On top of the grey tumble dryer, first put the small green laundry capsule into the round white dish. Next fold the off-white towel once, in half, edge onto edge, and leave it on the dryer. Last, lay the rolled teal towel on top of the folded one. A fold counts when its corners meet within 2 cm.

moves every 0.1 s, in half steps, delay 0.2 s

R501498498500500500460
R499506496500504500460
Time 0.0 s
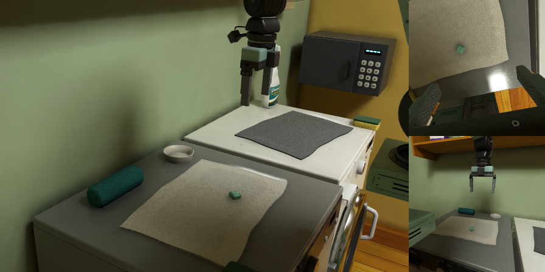C522 R536574495500600500552500585110e580463444

R495520490500510500460
R489540482500518500460
R484556477500526500473
R479570471500534500500
R477576470502538501500
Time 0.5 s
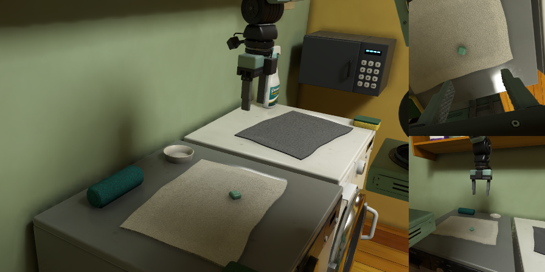C522 R533583492500600500563500577050e576465446

R477578470502538501500
R477578470500538500500
R479574471500536500500
R481568473500532500500
R484554477502526501500
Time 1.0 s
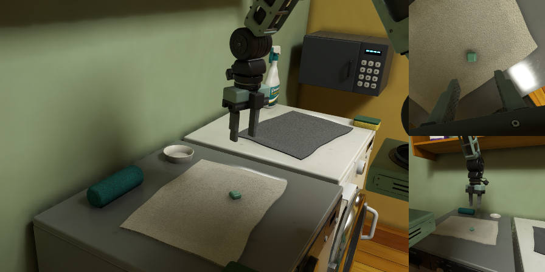C522 R528601486500600500583500555050e563473450

R489540482500520500500
R495520490
R499508496499504502500
hold
hold
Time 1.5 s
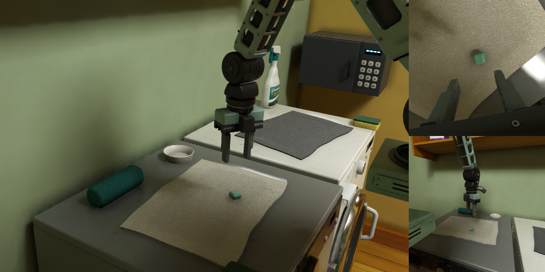C522 R525610482500600500590500543050e556477451

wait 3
R501496498
R501496496
hold
hold
R501500498500500500497
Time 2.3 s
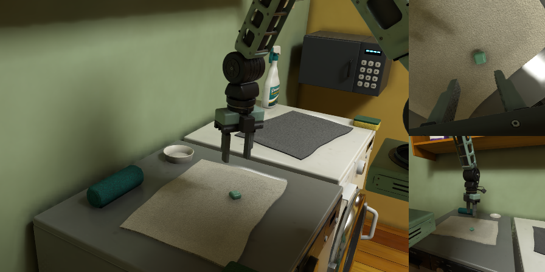C522 R525609482500600500590500543050e556477451

R502514499
R504534499
R506558500
R506574500499500498497
R506582500
R506578500
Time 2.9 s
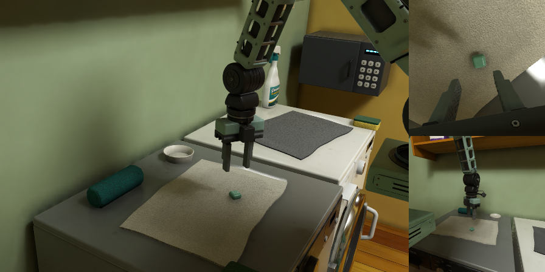C522 R526620482501600499590500543044e551484456

R504566499
R504552499
R502538499
R502530499
R501518498
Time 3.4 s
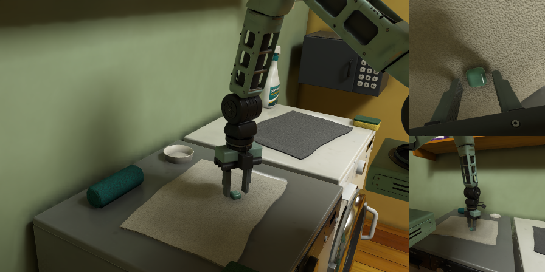C522 R527636483501600499590499543044e544495464

hold
R501506498500500500497
R501504498
hold
hold
hold
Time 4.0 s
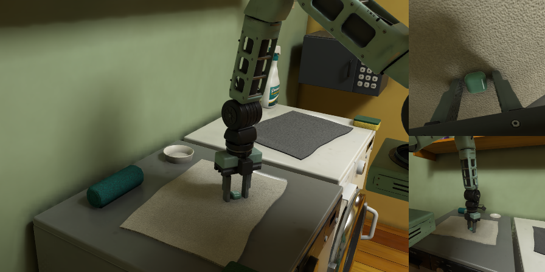C522 R527637483501600499590500543044e544497465

R501504498500500500497
hold
R502504499500500500497
hold
R502504499500500500497
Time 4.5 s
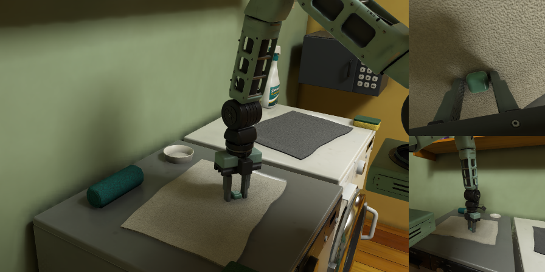C522 R527637483501600499590500543036e544497465

hold
R501504498500500500497
hold
R502504499500500500497
hold
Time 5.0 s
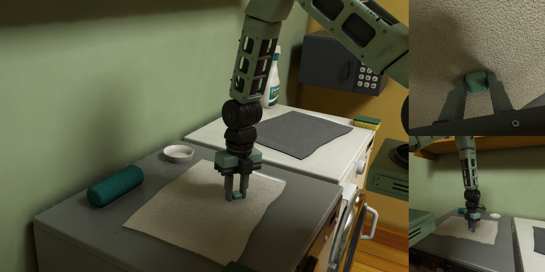C522 R527637483501600499590500543030e544497466

R502504499500500500497
hold
R501504498500500500497
hold
R502504499500500500497
